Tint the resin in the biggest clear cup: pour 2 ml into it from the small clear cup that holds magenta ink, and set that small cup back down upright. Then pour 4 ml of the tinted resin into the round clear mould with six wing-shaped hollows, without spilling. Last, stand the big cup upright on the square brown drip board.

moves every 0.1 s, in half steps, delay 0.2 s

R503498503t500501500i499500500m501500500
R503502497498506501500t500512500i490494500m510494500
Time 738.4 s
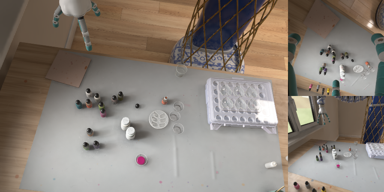C566 R461661383500600500599500490142t500418647i571541647m429541647e509594429

R505508491500514503500e501516494
R508516478499528506500t500510499i491495499m509495499e504526486
R510524468498540507500t500507499i491495499m509495499
R514534454496550508500t500506500i490495500m510495500
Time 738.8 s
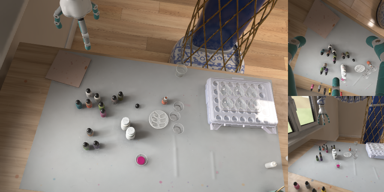C566 R461662382499600500599501483123t500430647i560535647m440535647e509596428

R516538448495560509500t500505500i490494500m510494500
R521542441493566511500t500506500i489494500m511494500
R523544440490570510500t500507500i490494500m510494500
R526544437489570512500t500508500i490494500m510494500
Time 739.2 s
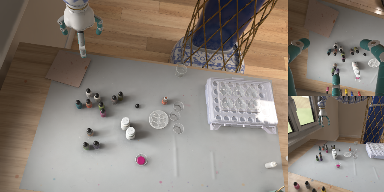C566 R463668374494600499589505454100t500438646i549528647m451528647e513600422

R530542436486570511500t500508500i490494500m510494500e532540466
R530540433483570511500t500509500i491495500m509495500e534538469
R532538432482570510500t500509500i496497500m504497500e538536471
R535536432481570508500t500511500i497498500m503498500e540530467
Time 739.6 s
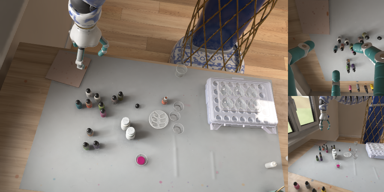C566 R467676363488599496564505424075t500448646i537521647m463521647e518605417

R538534433481570508500t500501500i498499500m502499500e540532464
R540532433478570508500t500508499i486492497m514492497e543528467
R544532435477570506500t500505500i499500500m501500500e541530468
R546532433474568503500t500505500
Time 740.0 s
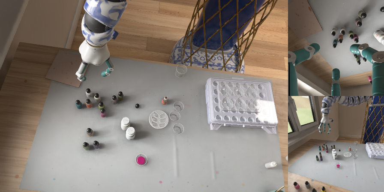C566 R472682352481598492530498405062t500455646i532518646m468518646e525610411

R549530434473568502500
R550530435472568500500t500501500
R553528435470568501500
R554526437469566500500
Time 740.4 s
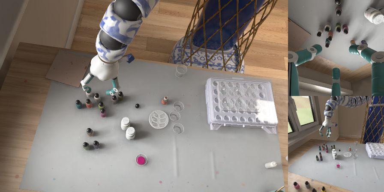C566 R479687341476596487493485401061t500461646i533519647m467519647e532614406

R557524437467566498500
R560520437466564494500
R561518436465564492500
R565516438464562491500
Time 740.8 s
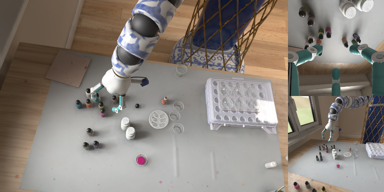C566 R487691330471594480458469415061t500461646i533520647m467520647e539619403

R567516437463562489500
R570512437461562488500
R571510439460560486500
R572508443460560483500
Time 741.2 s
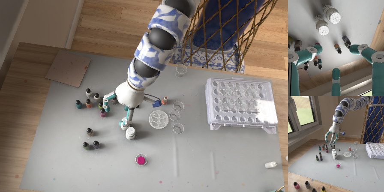C566 R498694319468591473430458442061t500461646i533520647m467520647e546623400

R575506443459558482500
R576504445459556479500
R579504445459556479500
R574502452462552479500
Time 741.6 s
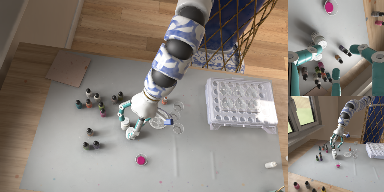C566 R509696310466587464413457477061t500461646i533520647m467520647e553627398

R568500457465546480500
R557498466472536482500e528508493
R545496473477526485500e520502496
R530496483484518490500
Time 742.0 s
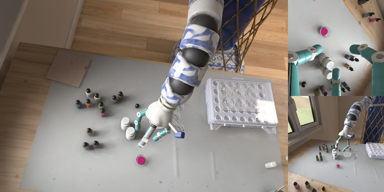C566 R520696302466583457406466509061t500461646i533520647m467520647e560630397

hold
hold
hold
R503496500500500500500
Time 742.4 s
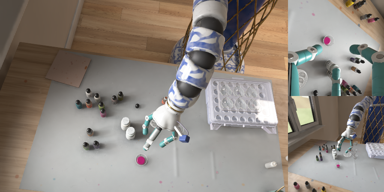C566 R523696300466582454406471519061t500461646i533520647m467520647e562630397

hold
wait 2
R503496503
R503494503
hold
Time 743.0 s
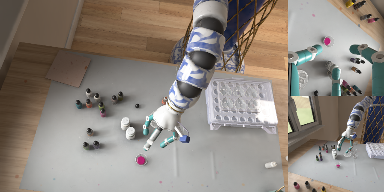C566 R523696299466582454406471519061t500461646i533520647m467520647e562630397

hold
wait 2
R504504502e499506498
R504516502e499518498
R504536502e499538498
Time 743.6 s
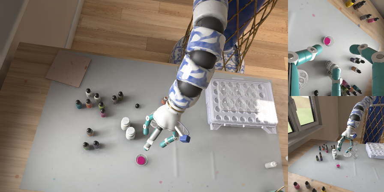C566 R523696300466582454406471519061t500461646i533520647m467520647e561630397

R501550502e499556498
R501560502e502566499
R501560502e502566499
R501550502e502554499
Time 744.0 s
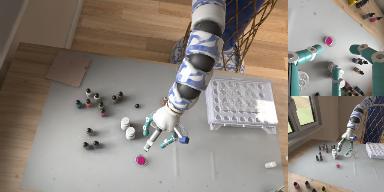C566 R524702300466582454406471519061t500461646i533520647m467520647e561637397

R501530502
hold
hold
hold
